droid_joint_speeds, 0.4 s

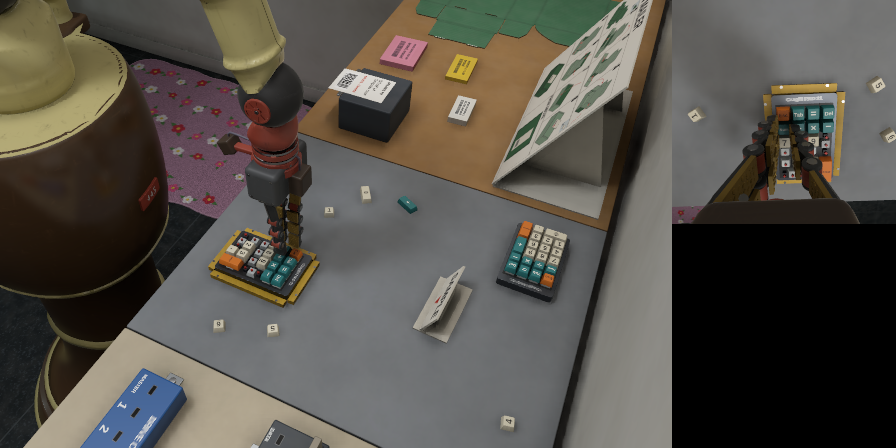R joints 5 13 47 103 0 17 5, 459 -39 52, 0 0 -100, -17 -98 0, 13. Torso joints 290. Base. Camera 708 -622 779, -18 65 -74, 96 27 0

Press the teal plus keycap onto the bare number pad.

[-0.04, -0.05, -0.04, 0.02, 0.00, 0.08, 0.06, 0.80, 0.000, 0.000, 0.000, 0.000]
